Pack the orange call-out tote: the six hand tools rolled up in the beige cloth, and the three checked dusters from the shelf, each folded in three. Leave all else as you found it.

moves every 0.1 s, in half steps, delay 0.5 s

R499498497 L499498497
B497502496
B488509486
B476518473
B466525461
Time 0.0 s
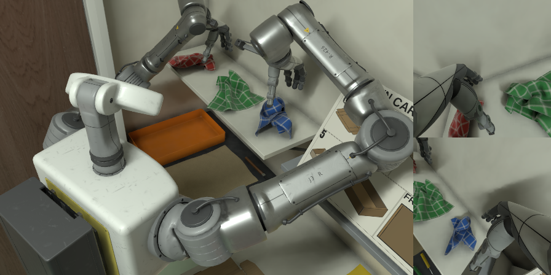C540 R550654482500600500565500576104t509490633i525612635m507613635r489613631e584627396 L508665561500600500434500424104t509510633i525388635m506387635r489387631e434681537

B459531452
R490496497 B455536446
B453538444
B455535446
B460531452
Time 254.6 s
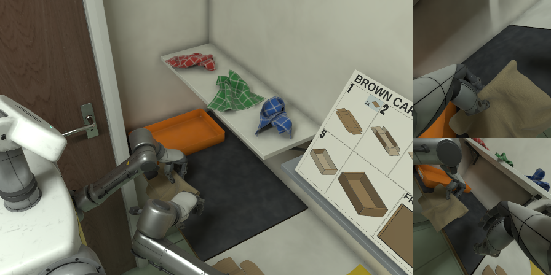C540 R483741445512597521549476584041t514522635i525579635m506579635r489580631e528717353 L471764508500600500413500451006t516466634i525444636m506443636r489437631e381758466

Lt502482495r500501500
Lt502481494i498510496m499508496
Lt502481494i497510496
Lt502480494r500501500
Lt502480494
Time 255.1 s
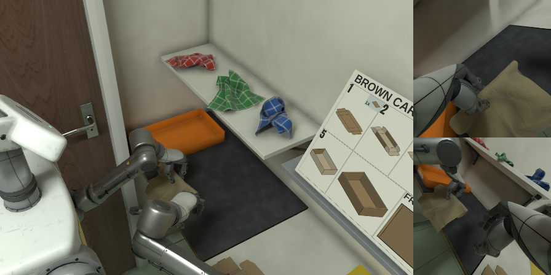C540 R483741445512597521549476584041t514522635i525579635m506579635r489580631e528717353 L471764508500600500413500451006t516466634i525445635m507444636r489437631e381758466

Lt502480494
Lt502480494i498511496r500501500
Lt502480494
Lt502480494m499508497
Lt502480494
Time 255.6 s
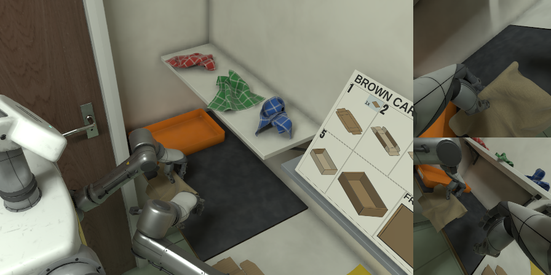C540 R483741445512597521549476584041t514522635i525579635m506579635r489580631e528717353 L471764508500600500413500451005t516466634i525445636m507444636r489439631e381758466

Lt502479494r500501500
Lt502479494i497511496
Lt502479494m500508496
Lt502479493m500509496r500502499
Lt503478493
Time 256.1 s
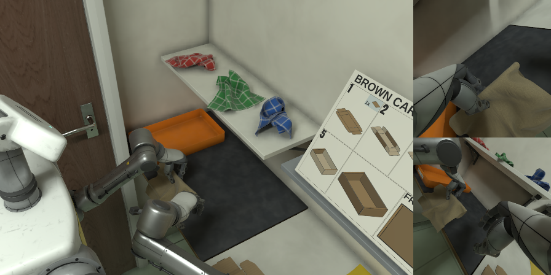C540 R483741445512597521549476584041t514522635i525579635m506579635r489580631e528717353 L471764508500600500413500451005t516467635i525446636m506445636r489439631e381758466

Lt503477493
Lt503477493i498510496
Lt503477493
Lt503477493m499508496
Lt503476493
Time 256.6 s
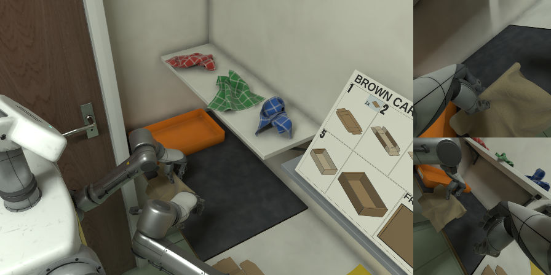C540 R483741445512597521549476584041t514522635i525579635m506579635r489580631e528717353 L471764508500600500413500451005t515468635i525447635m507446636r489440631e381758466

Lt503476493
Lt503475492i496511495m499509496
L501494498t504466487i495515493m499511494r500502500
L501490498t504465487i495515493
L502486501500498500500t504465487i496515493
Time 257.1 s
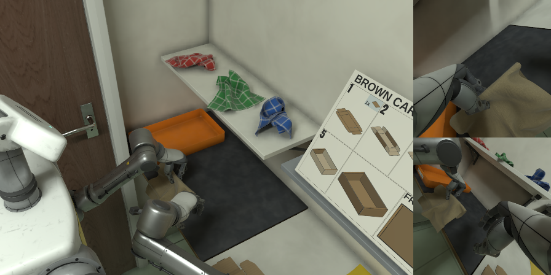C540 R483741445512597521549476584041t514522635i525579635m506579635r489580631e528717353 L471764508500600500413500451005t515468635i526448635m507446636r489440630e381758466

L502484501t504465487m497510495r500503499
L503482499t504465487i497515493
L503480499502498501500t504466487
L502478501t504466486
L502478501500498500500t504466486
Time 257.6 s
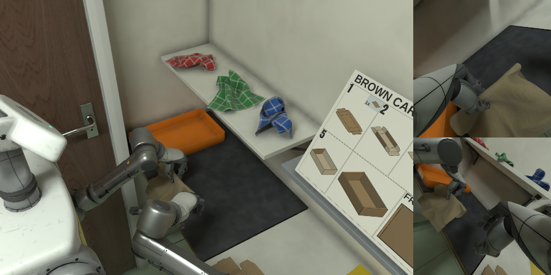C540 R483741445512597521549476584041t514522635i525579635m506579635r489580631e528717353 L472763508500600500413500451003t515468635i523449635m509447636r489441631e382757466

L504478500t504467487
L504480500500498500500t504467487
L503478499t504467487
L502478501500498500500t504467487
L502480501t504467487
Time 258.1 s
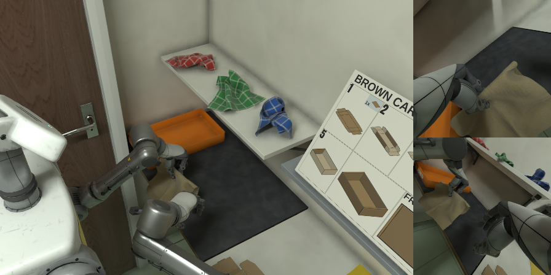C540 R483741445512597521549476584041t514522635i525579635m506579635r489580631e528717353 L473758509500600500414500449001t516466635i524448635m508448636r489442631e385756469

L503480499500498500500t504467487
L503482499t504467487
L502484501t504467487
L500486500500498500500t504467487
L501488498t504467487
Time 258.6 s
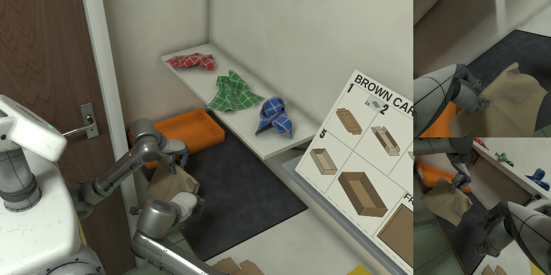C540 R483741445512597521549476584041t514522635i525579635m506579635r489580631e528717353 L473753510500600500415500448001t516465635i524448635m508448636r489442631e388756471

Lt504467487
Lt504467487
Lt504467487
Lt504467487
Lt504467487
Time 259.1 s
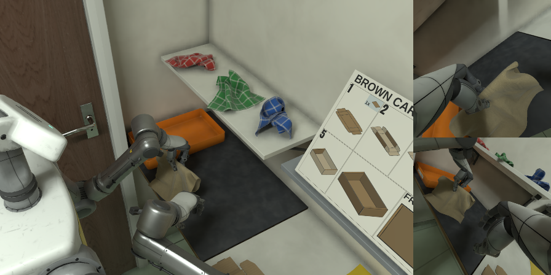C540 R483741445512597521549476584041t514522635i525579635m506579635r489580631e528717353 L474750510500600500416500446001t516465635i524448635m508448636r489442631e390755473

Lt504467487
Lt504467487
Lt504467487
Lt504467487
Lt504467487
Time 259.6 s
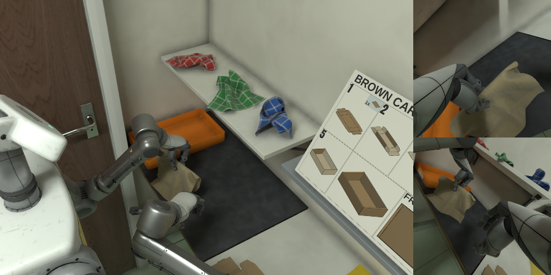C540 R483741445512597521549476584041t514522635i525579635m506579635r489580631e528717353 L474750510500600500416500446001t516466635i524448635m508448636r489442631e391754473

Lt504467487
Lt504467487
Lt504467487
Lt504467487
Lt504467487
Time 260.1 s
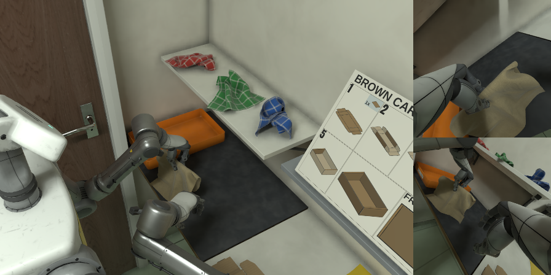C540 R483741445512597521549476584041t514522635i525579635m506579635r489580631e528717353 L474750510500600500416500446001t516465635i524448635m508448636r489442631e391754473

Lt504467487
Lt504467487
Lt504467487
Lt504467487
Lt504467487
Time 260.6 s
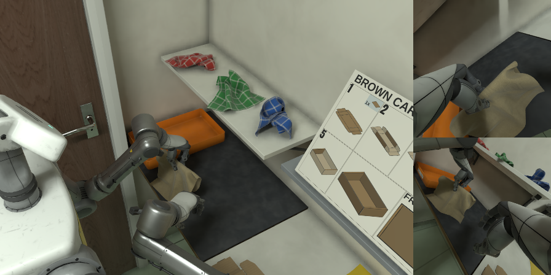C540 R483741445512597521549476584041t514522635i525579635m506579635r489580631e528717353 L474750510500600500416500446001t516465635i524448635m508448636r489442631e391754473

Lt504467487
Lt504467487
Lt504467487
Lt504467487
Lt504467487
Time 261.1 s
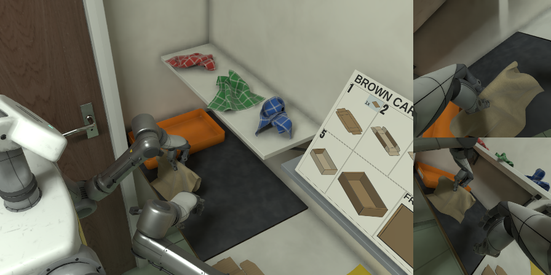C540 R483741445512597521549476584041t514522635i525579635m506579635r489580631e528717353 L474750510500600500416500446001t516465635i524448635m508448636r489442631e391754473

Lt504467487
Lt504467487
Lt504467487
Lt504467487
Lt504467487
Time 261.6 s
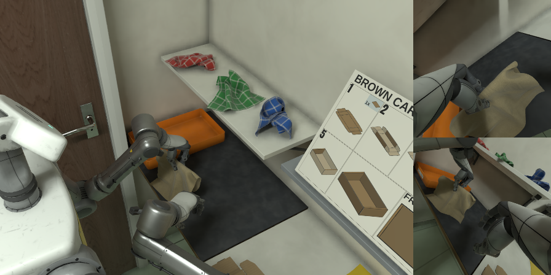C540 R483741445512597521549476584041t514522635i525579635m506579635r489580631e528717353 L474750510500600500416500446001t516465635i524448635m508448636r489442631e391754473

Lt504467487
Lt504467487
Lt504467487
Lt504467487
Lt504467487
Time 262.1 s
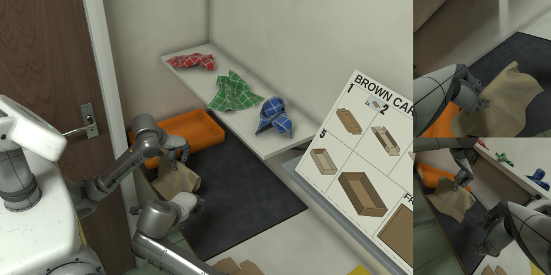C540 R483741445512597521549476584041t514522635i525579635m506579635r489580631e528717353 L474750510500600500416500446001t516465635i524448635m508448636r489442631e391754473

Lt504467487
Lt504468487
Lt504467487
Lt504467487
Lt504468487
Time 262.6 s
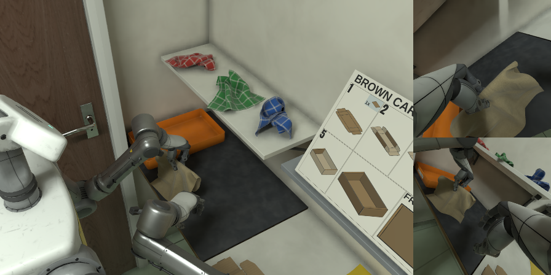C540 R483741445512597521549476584041t514522635i525579635m506579635r489580631e528717353 L474750510500600500416500446001t516465635i524448635m508448636r489442631e391754473

Lt504468487
Lt504468487
Lt504468487
Lt504468487
Lt504468487
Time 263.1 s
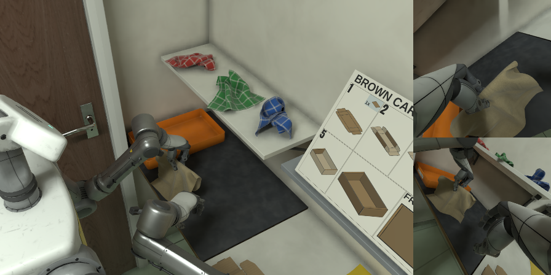C540 R483741445512597521549476584041t514522635i525579635m506579635r489580631e528717353 L474750510500600500416500446001t516465635i524448635m508448636r489442631e391754473

Lt504468487
Lt504468487
Lt504468487
Lt504468487
Lt504468487
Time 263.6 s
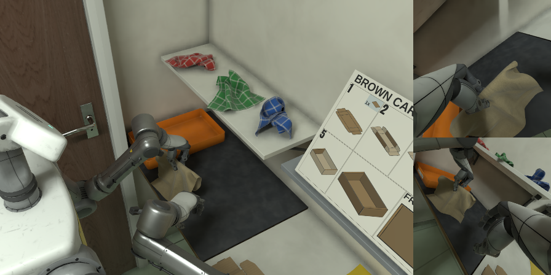C540 R483741445512597521549476584041t514522635i525579635m506579635r489580631e528717353 L474750510500600500416500446001t516465635i524448635m508447636r489442631e391754473

Lt504468487
Lt504468487
Lt504468487
Lt504468487
Lt504468487
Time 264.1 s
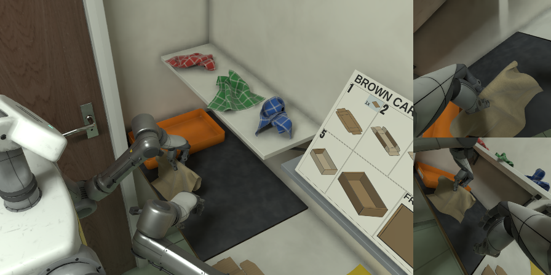C540 R483741445512597521549476584041t514522635i525579635m506579635r489580631e528717353 L474750510500600500416500446001t516465635i524448635m508448636r489442631e391754473

Lt504468487
Lt504468487
Lt504468487
Lt504468487
Lt504468487
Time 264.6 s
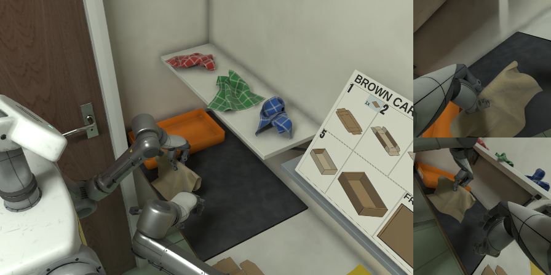C540 R483741445512597521549476584041t514522635i525579635m506579635r489580631e528717353 L474750510500600500416500446001t516465635i524448635m508447636r489442631e391754473

Lt504468487
Lt504468487
Lt504468487
Lt504468487
Lt504468487
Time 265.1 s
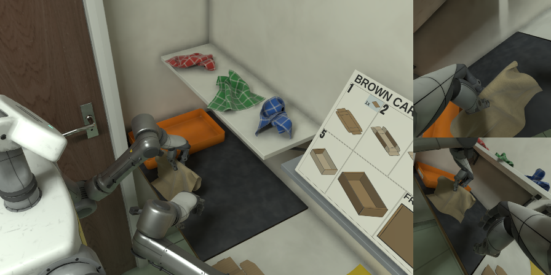C540 R483741445512597521549476584041t514522635i525579635m506579635r489580631e528717353 L474750510500600500416500446001t516465635i524448635m508447636r489442631e391754473

Lt504468487
Lt504468487
Lt504468487
Lt504468487
Lt504468487
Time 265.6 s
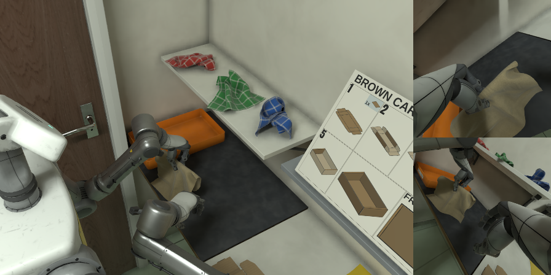C540 R483741445512597521549476584041t514522635i525579635m506579635r489580631e528717353 L474750510500600500416500446001t516465635i524448635m508447636r489442631e391754473

Lt504468487
Lt504468487
Lt504468487
Lt504468487
Lt504468487
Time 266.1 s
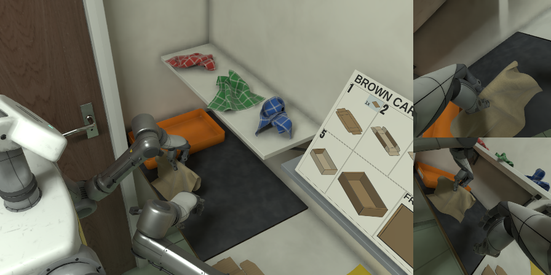C540 R483741445512597521549476584041t514522635i525579635m506579635r489580631e528717353 L474750510500600500416500446001t516465635i524448635m508447636r489442631e391754473

Lt504468487
Lt504468487
Lt504468487
Lt504468487
Lt504468487
Lt504468487
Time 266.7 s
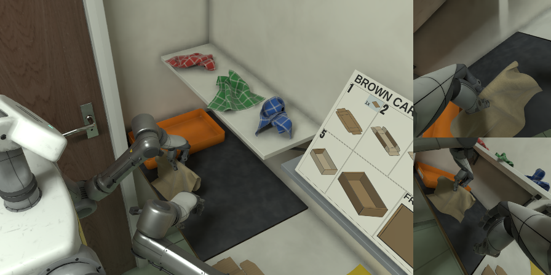C540 R483741445512597521549476584041t514522635i525579635m506579635r489580631e528717353 L474750510500600500416500446001t516465635i524448635m508447636r489442631e391754473

Lt504468487
Lt504468487
Lt504468487
Lt504468487
Lt504468487
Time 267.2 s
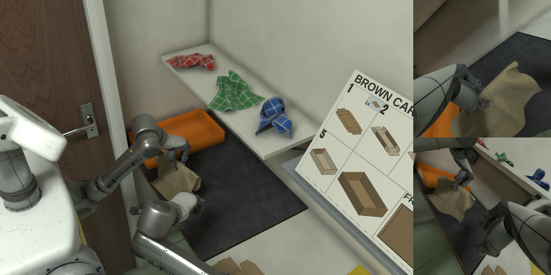C540 R483741445512597521549476584041t514522635i525579635m506579635r489580631e528717353 L474750510500600500416500446001t516465635i524448635m508447636r489442631e391754473

Lt504468487
Lt504468487
Lt504468487
Lt504468487
Lt504468487
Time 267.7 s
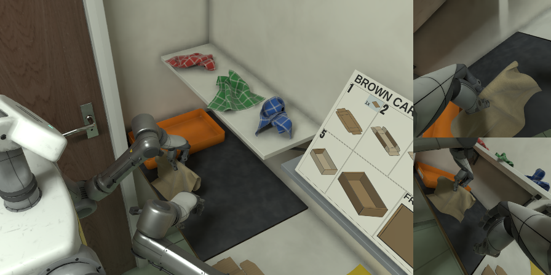C540 R483741445512597521549476584041t514522635i525579635m506579635r489580631e528717353 L474750510500600500416500446001t516465635i524448635m508448636r489442631e391754473

Lt504468487
Lt504468487
Lt504468487
Lt504468487
Lt504468487
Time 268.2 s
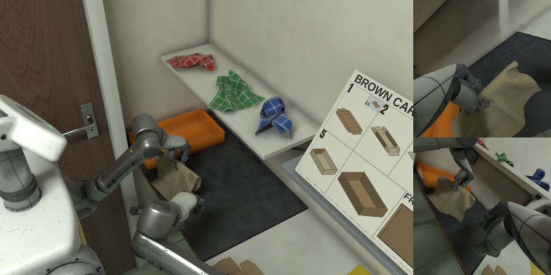C540 R483741445512597521549476584041t514522635i525579635m506579635r489580631e528717353 L474750510500600500416500446001t516465635i524448635m508448636r489442631e391754473

Lt504468487
Lt504468487
Lt504468487
Lt504468487
Lt504468487
Lt504468487
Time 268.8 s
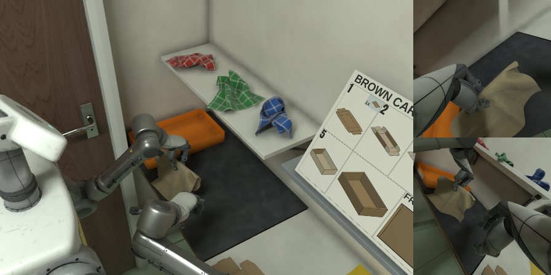C540 R483741445512597521549476584041t514522635i525579635m506579635r489580631e528717353 L474750510500600500416500446001t516465635i524448635m508448636r489442631e391754473

Lt504468487
Lt504468487
Lt504468487
Lt504468487
Lt504468487
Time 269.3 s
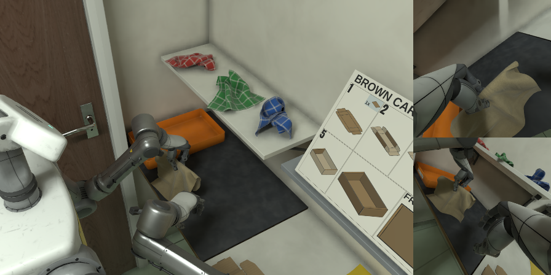C540 R483741445512597521549476584041t514522635i525579635m506579635r489580631e528717353 L474750510500600500416500446001t516465635i524448635m508447636r489442631e391754473

Lt504468487
L498496499t504468487
L498490503503496499500t504468487
L499482506504492498500t504468487
L497474510504488498500t504468487
L497468512505486496500t504468487
L496466514505484496500t504468487
L498464515505482496500t504468487
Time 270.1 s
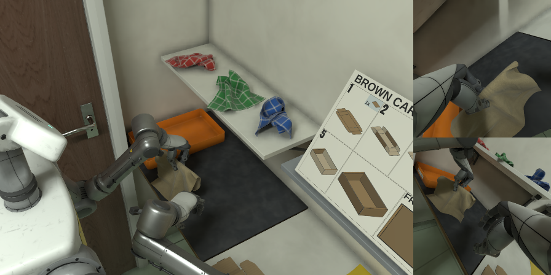C540 R483741445512597521549476584041t514522635i525579635m506579635r489580631e528717353 L474750511500600500416500446001t516465635i524448635m508447636r489442631e391754473

L497464517506482494500t504468487
L496468519506482494500t504468487
L496472519506482494500t504468487
L495474520506480494500t504468487
L494482522506480494500t504468487
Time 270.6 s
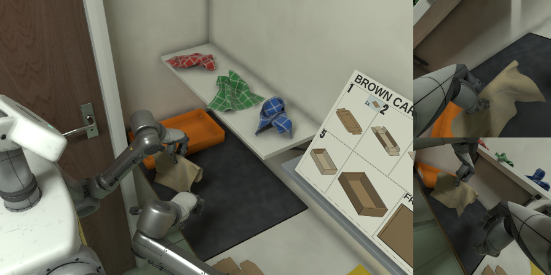C540 R483741445512597521549476584041t514522635i525579635m506579635r489580631e528717353 L474743514503600503422504437001t516465635i524448635m508448636r489442631e394754474

L494488522505482496500t504468487
L495492525507480497500t504468487
L493494526507478497500t504468487
L492496528507478497500t504468487
L491494530507476497500t504468487
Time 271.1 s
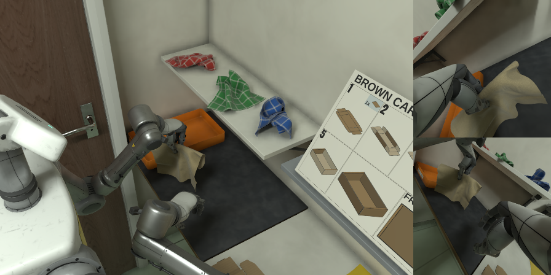C540 R483741445512597521549476584041t514522635i525579635m506579635r489580631e528717353 L473735521508599509436512424001t516465635i524448635m508448636r489442631e398752476

L489494533507476497500t504468487
L488496535505476499500t504468487
L489496538505474499500t504468487
L489496538507474500500t504468487
L488496539507474500500t504468487
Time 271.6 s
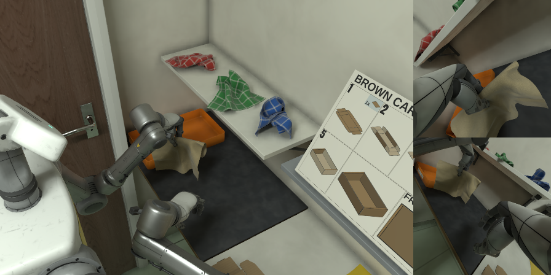C540 R483741445512597521549476584041t514522635i525579635m506579635r489580631e528717353 L472734529509598516453518414001t516465635i524448635m508448636r489442631e400752476

L488496539507476500500t504468487
L488496539507476500500t504468487
L487496541507476500500t504468487
L488496539507478500500t504468487
L487496537507480500500t504468487e506488517
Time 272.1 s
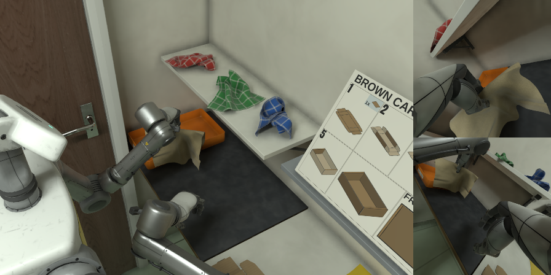C540 R483741445512597521549476584041t514522635i525579635m506579635r489580631e528717353 L469734539507597522472523407001t516465635i524448635m508448636r489442631e402751477

L487496537507480500500t504468487
L487496537506482501500t504468487
L488498535504484500500t504468487
L487500537504484500500t504468487
L486502538507484500500t504468487
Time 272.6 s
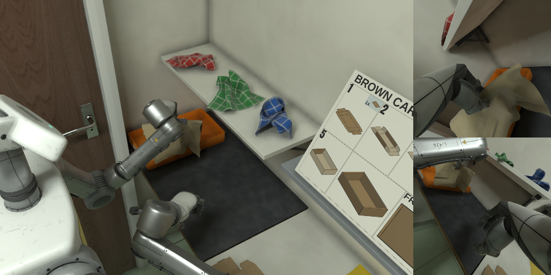C540 R483741445512597521549476584041t514522635i525579635m506579635r489580631e528717353 L466734551502596528493528404001t516465635i524448635m508448636r489442631e405749480

L485502540506484501500t504468487
L485504540506486501500t504468487
L487506541506486501500t504468487
L485508540506486501500t504468487
L485508540506486501500t504468487e500486519
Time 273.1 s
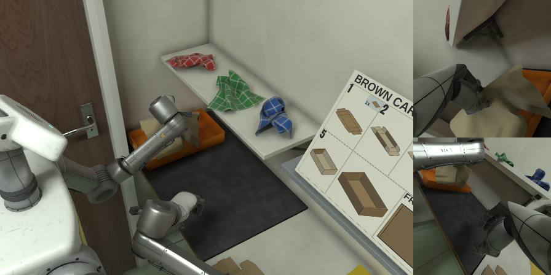C540 R483741445512597521549476584041t514522635i525579635m506579635r489580631e528717353 L463734562497595532509532406001t516465635i524448635m508448636r489442631e407746484

L486508538504488500500t504468487
L486508536504488500500t504468487
L487508534504488500500t504468487
L488506532506490501500t504468487
L491504527504492500500t504468487
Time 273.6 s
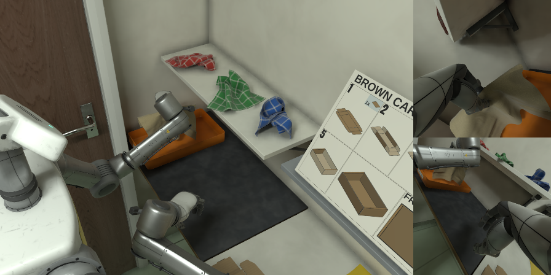C540 R483741445512597521549476584041t514522635i525579635m506579635r489580631e528717353 L459736574491593535522537410001t516465635i524448635m508448636r489442631e408743488

L491504523504492500500t504468487
L491504518503492502500t504468487
L493502515502494501500t504468487
L496500507t504468487
Lt504468487
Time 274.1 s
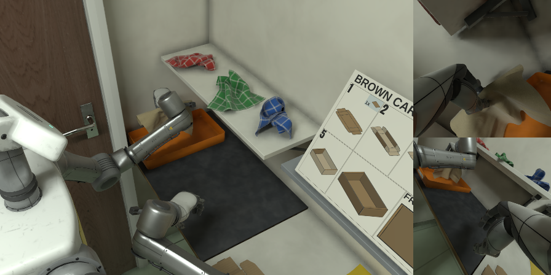C540 R483741445512597521549476584041t514522635i525579635m506579635r489580631e528717353 L455740585485591538532541414001t516465635i524448635m508448636r489442631e409739492

L499496497t504468487
Lt504468487
Lt504468487
Lt504468487
Lt504468487
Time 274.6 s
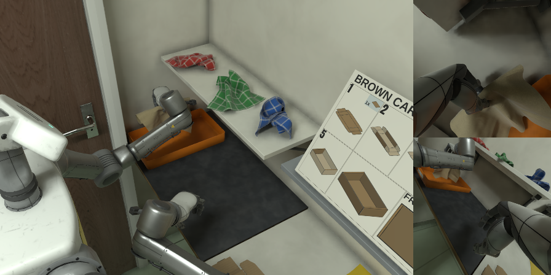C540 R483741445512597521549476584041t514522635i525579635m506579635r489580631e528717353 L454741590483591538536542417001t516465635i524448635m508448636r489442631e410738494

Lt504468487
Lt504468487
Lt504468487
Lt504468487
Lt504468487
